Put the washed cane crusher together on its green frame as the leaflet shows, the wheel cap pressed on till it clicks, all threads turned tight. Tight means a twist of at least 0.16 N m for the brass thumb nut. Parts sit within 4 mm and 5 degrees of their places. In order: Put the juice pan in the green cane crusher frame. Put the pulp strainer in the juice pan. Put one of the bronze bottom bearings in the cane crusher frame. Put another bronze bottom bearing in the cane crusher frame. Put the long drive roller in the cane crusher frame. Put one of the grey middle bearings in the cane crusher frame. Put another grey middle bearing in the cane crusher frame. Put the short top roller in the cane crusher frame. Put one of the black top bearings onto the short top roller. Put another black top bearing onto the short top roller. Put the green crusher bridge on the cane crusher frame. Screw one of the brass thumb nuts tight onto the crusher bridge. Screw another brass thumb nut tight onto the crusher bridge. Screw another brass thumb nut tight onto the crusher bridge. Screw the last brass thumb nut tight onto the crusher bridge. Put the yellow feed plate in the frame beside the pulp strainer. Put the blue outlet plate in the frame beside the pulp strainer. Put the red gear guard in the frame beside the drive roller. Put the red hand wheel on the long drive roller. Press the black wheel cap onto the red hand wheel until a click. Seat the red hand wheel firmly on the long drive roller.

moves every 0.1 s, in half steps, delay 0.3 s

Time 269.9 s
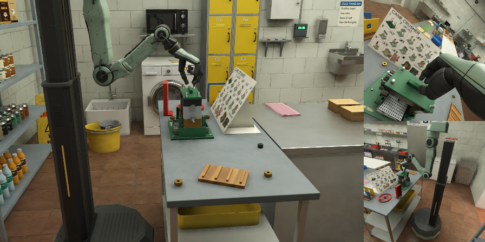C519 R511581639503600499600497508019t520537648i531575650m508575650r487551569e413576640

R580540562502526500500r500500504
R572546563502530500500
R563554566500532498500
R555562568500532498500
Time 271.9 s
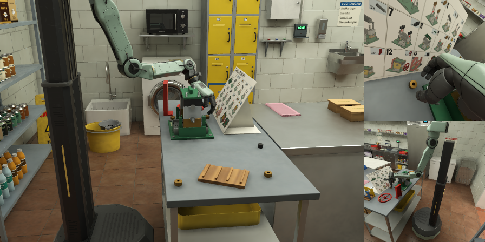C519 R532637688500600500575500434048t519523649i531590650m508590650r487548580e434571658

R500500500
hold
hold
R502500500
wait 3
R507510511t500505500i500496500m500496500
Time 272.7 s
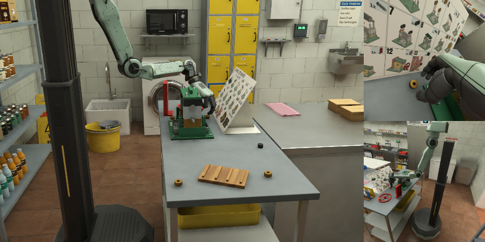C519 R532637688500600500575500434048t519523649i531590650m508590650r487548580e435571659

R515522520t500506500i500494500m500495500
R516532518498500500500t500506500m500495500
R509534509t500504500i500494500m500495500
R502526502t500504500i500494500m500495500
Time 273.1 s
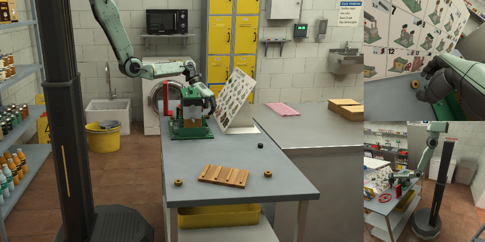C519 R533639689500600500575500434043t520525649i531588650m508588650r487548580e435570659

R500514500i500494500m500495500
R500506500t500504500i500494500m500495500
Rt500504500i500494500m500495500
R500500500t500504500i500494500m500495500
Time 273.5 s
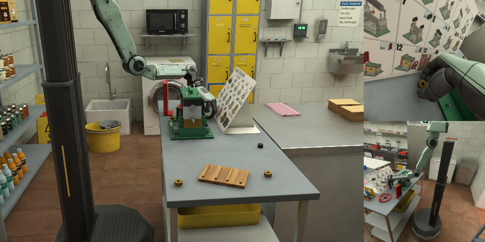C519 R535645691500600500575500434029t520532649i531579650m508580650r487548580e440568662

Rt500499500i500499500m500494500
Rt500501499i500497499m500499499
Rt500507499i499495499m500498499r500500499
Rt501512497i499494498m500498498r500500496
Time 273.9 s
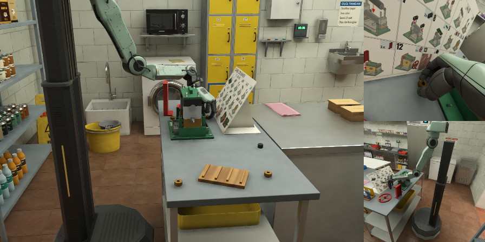C519 R535645691500600500575500434022t519533649i531575651m508575650r487548580e440568662

Rm500497499
Ri499494498m500496498r500500496
Rt502510498r500500497
R500498500r500500497
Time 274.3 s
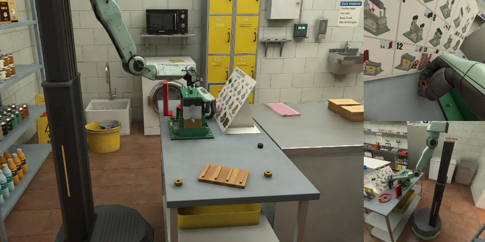C519 R535645691500600500575500434021t519534649i531574650m508575650r487548577e439568662

R500484500m499496499r500500497
R502468498r500501497
R506452487
R512440473500502500500t501511497i499493498r500501497
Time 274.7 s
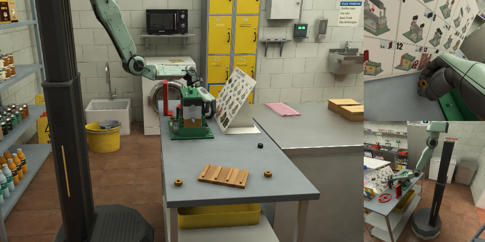C519 R535645691500600500575500434021t519534649i531574650m509574649r487548573e439568662

R523434455500506500500t501512497i499492498m500495498
R531434438500510500500t501513497m500494498r500501498
R534434430500510500500r500502499
R536434428500510500500
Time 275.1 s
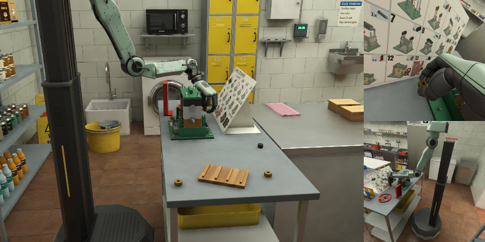C519 R537634687500600500574500433020t519535648i531574650m508574650r487550569e438569660

R536434428498512500500
R534434428498514500500
R534434428500514500500
R534434428500514502500
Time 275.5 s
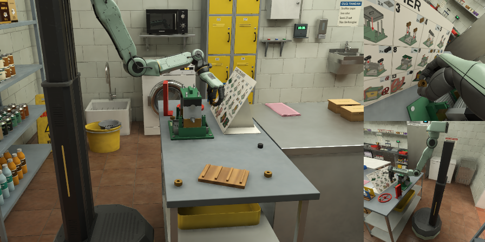C519 R545619672500600500568500427020t519535649i531573650m508574650r487551568e441569656

R536434428498514502500
R536434428498514500500
R534434430498512500500
R534434430498512500500
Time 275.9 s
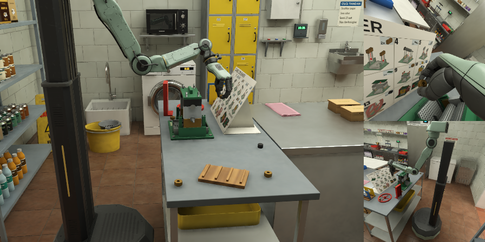C519 R553603654500600500559500419020t519535649i531573650m508574650r487552568e451565653

R534434428500512500500
R534434428500512500500
R531442436498510500500
R528452447498508500500
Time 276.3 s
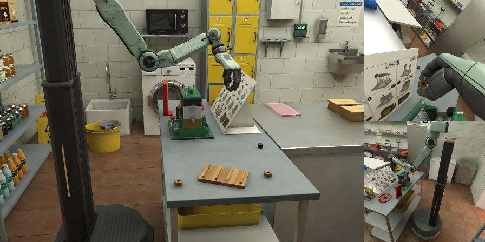C519 R560590640500600500552500415020t519535649i531573650m508574650r487552568e459561650

R520462460
R514470470500502500500
R509480479500502500500
R506488487
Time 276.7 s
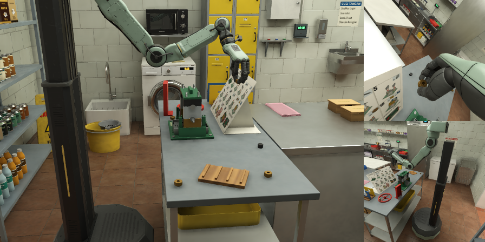C519 R567578627500600500546500411020t519535649i531573650m508574650r487552568e469555646

R503494492498502498500
hold
R500500502
hold
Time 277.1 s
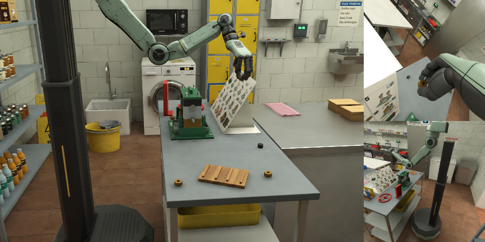C519 R569575622500600500545500411020t519535649i531573650m508574650r487552568e472552644

hold
B494500500
B484500500
B473500500
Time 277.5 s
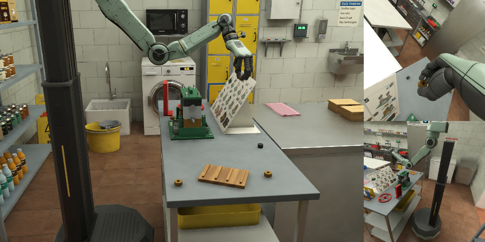C519 R569575623501600500545499411020t519535649i531573650m508574650r487552568e472552644

B464500501
B455500501
B449500500
B445500500
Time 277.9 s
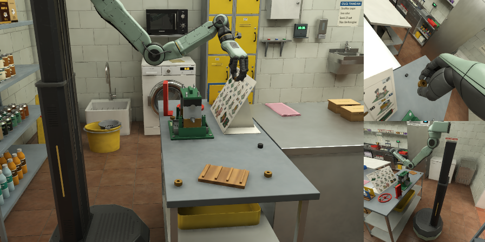C519 R561575622500600499545500411020t519535649i531573650m508574650r487552568e466552643

B443500501
B443500501
B445500500
B449500500
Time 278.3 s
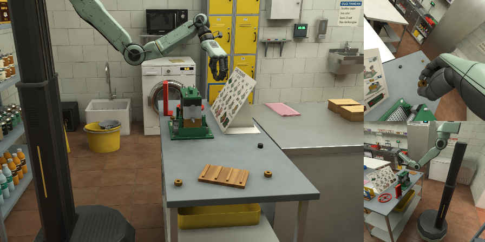C519 R535575620500600500545499411020t519535649i531573650m508574650r487552568e438552642

B457500500
B466500501
B476500500
B486500500
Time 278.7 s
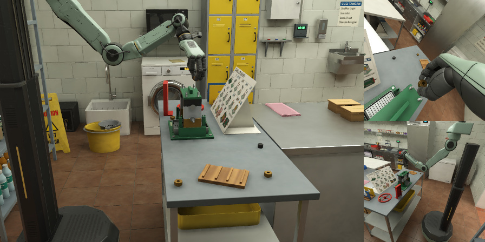C519 R512574619501600500545499411020t519535649i531573650m508574650r487552568e416552640

R506502501500500502500
R504502501
Rt502514497i498491497m500495498
hold
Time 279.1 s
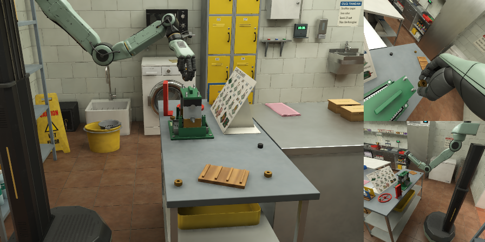C519 R505574618501600500545499411020t519535649i531573650m508574650r487552568e409552640

hold
R494512497
R495530495
R497542495502500500500
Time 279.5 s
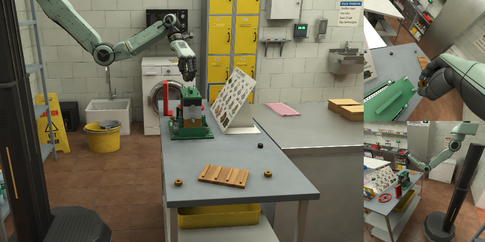C519 R506575619500600499545499411020t519535649i531573650m508574650r487552568e409552640

R496540497
R498530500
R498518500
hold
